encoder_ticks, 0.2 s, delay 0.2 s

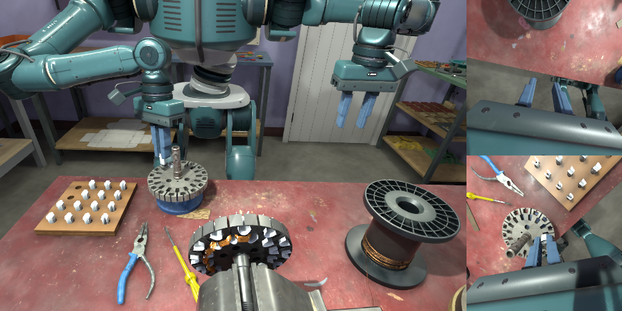R joints 58 31 -79 128 -125 101 125, 330 -70 112, 17 2 -99, -56 -82 -11, 11. L joints 75 83 -73 128 -90 94 -136, 332 341 206, -1 1 -100, 0 -100 -1, 33. Torso joints 391. Base. Camera 844 77 432, -85 3 -53, 0 100 4
2709,2397,1155,3505,624,3194,3471,11,2905,2992,1220,3502,1026,3117,506,33,391,0,0,2048

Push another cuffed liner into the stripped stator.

2701,2397,1151,3501,613,3189,3484,7,2905,2992,1220,3502,1027,3117,506,33,391,0,0,2048
